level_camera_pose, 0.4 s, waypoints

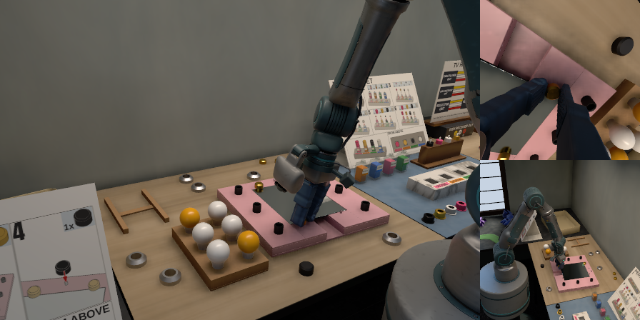R 154 469 767, -22 97 -7, -70 -20 -69, 21. Base. Camera 514, 1 39 92, 100 -4 0
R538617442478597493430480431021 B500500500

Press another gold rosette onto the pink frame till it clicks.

R539621442478597493430480431000
